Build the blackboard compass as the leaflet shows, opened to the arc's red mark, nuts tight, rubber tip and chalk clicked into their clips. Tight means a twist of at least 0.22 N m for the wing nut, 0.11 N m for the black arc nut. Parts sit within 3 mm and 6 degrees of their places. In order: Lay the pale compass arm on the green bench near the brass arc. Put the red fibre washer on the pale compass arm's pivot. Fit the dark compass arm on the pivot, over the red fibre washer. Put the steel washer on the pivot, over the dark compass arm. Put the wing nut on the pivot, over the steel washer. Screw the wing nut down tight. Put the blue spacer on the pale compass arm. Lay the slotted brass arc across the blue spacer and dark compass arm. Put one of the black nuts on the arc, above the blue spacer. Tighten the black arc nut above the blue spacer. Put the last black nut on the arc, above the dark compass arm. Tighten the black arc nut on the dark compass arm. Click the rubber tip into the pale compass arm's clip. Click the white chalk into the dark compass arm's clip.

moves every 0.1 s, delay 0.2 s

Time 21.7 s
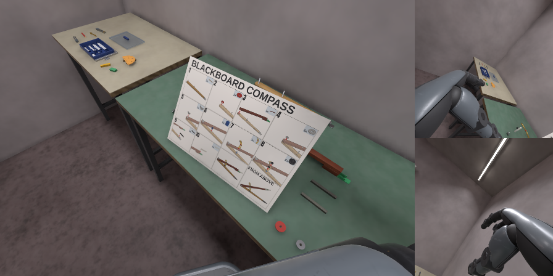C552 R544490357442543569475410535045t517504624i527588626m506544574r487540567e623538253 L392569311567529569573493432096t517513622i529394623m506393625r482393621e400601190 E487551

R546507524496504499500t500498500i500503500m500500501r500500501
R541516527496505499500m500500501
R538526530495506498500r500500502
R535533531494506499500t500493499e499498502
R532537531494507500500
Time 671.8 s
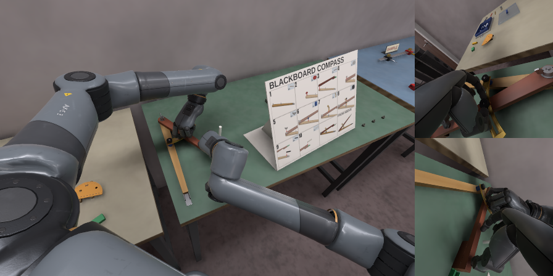C549 R507631348534584542430492571035t517511623i527582625m506544575r487540567e582598263 L479636371500600500553500585008t516473608i525441609m506455564r486457556e436563332 E525549

Lt501507499m500500506r500501505
Rt508502501 Lt501504499m500500506r500501505
L500501502500498500500t501501499m500500506r500501505
L501500502500486499500t501497500r500501505e499497501
L502499502500472499500t500495500
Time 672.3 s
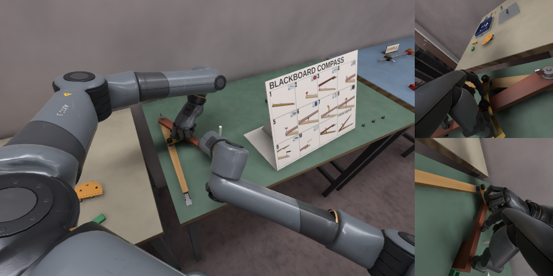C549 R507631349534584542430492571035t517511623i527582626m506544575r487540567e582598263 L478636371500600500553500585021t517481607i526432609m506456570r487459562e436563332 E525549

Ri500500499 L502499503500458500500m500500501
L502501504500449500500
Rt508501500i500500499 L501501504500445500500e474497492
L501501504499445499500e467493488
L501500504500445499500e463491485
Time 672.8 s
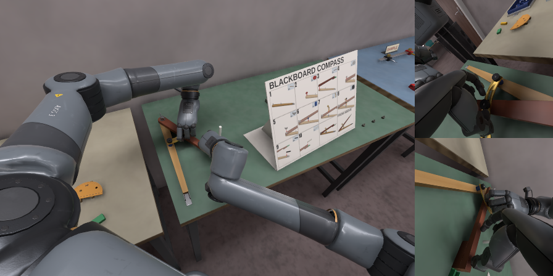C549 R507631348534584542431493572035t517511624i527582625m506544575r487540567e582598263 L480635372500600502487498599016t517477607i526431609m506456574r487460566e428562330 E525549

L500501504500445499500e459489480
Rt507501500 L499501504500444499500e459483477
L499501504500445499500e463479476
Ri500500501 L499501504500446499500
L498502503500449500500
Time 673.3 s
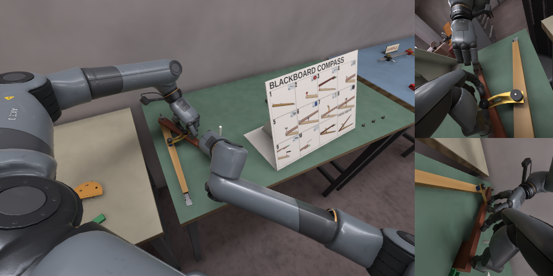C549 R507631349534584542431493572035t517511623i527582624m506544575r487540567e582598263 L479635374498600501408498539016t517476607i526431609m506456574r487460566e408554320 E525549

Rt507502501 L498502502500457499500e483478483
L499500501501467499500
L499501501501472499500
L500502501500473499500
L500502501500472499500e490507490
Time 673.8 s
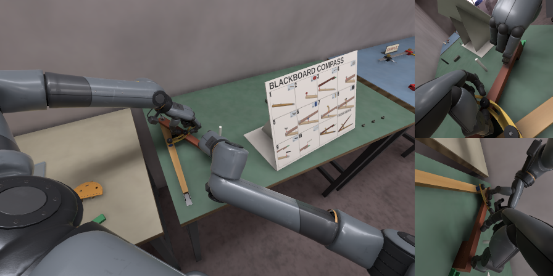C549 R507632349534584542431492572035t517511624i527582625m506544575r487540567e582598263 L478635375498600500408498462016t517476607i526431609m506456574r487460566e400545311 E525549

L500502501500471500500e491515491
L499501501500470500500e491521491
L499500502500469499500
L499501502501467499500
L499501503501469500500
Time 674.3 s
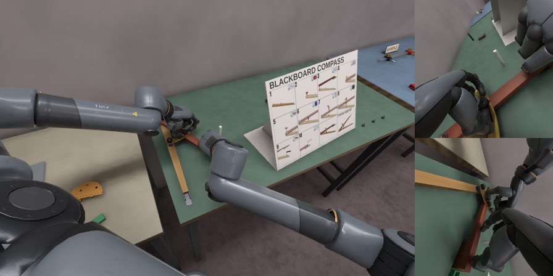C549 R507631349534584542431492572035t517511624i527582625m506544575r487540567e582598263 L478635374499600499440498420016t517476607i526431609m506456574r487460566e395552307 E525549

L500501502500481500500
Rt507501500 L500501502
hold
Ri500500499
hold
